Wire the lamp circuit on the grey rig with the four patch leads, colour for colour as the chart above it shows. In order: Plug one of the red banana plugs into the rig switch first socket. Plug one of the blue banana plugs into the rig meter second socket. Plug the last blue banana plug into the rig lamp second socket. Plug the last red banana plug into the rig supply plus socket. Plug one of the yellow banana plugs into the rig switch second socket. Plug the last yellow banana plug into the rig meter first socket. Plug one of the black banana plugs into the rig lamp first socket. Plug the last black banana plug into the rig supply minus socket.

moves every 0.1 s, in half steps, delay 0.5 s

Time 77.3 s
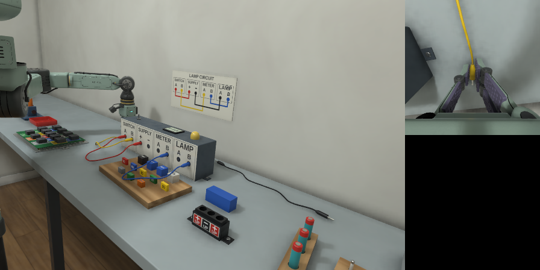C516 R415591554500600500436500577011e329531524

R500484500
R502464498506500499500e497472496
R501444494512498496500
R502420486519498491500
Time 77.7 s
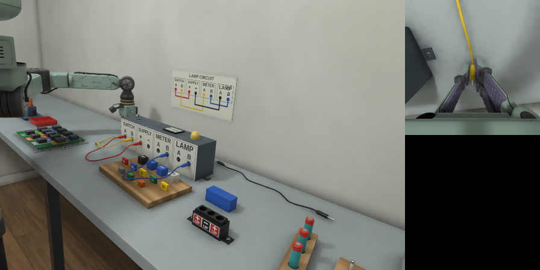C516 R414591554500600500436500577010e329531524

R503402479524498484500
R504388471533496479500e449448470
R503380465541496475500e445442462
R504376461543496475500e443444458
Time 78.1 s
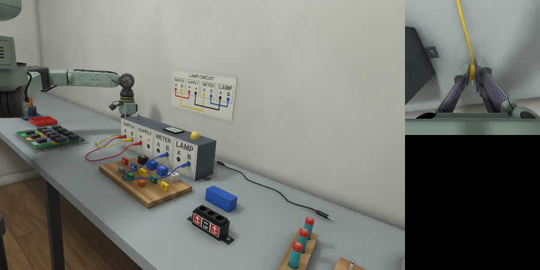C516 R415586554501600502436499577010e329529524

R503382457538496474500e451458461
R506398446530496475500e462468467
R510420434521498478500e476474475
R517450418509498482500e490482487
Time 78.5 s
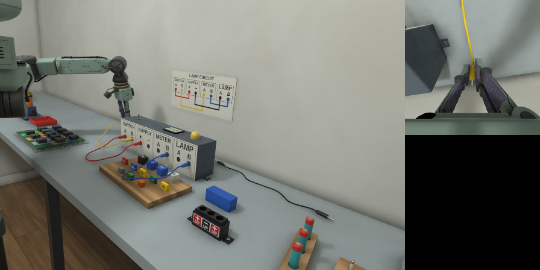C516 R415566549512597523434491574010e321520520

R524478405499500484500e506486497
R534508393488500488500e522490511
R543528386480502491500e540492522
R551544385473502496500e564490530
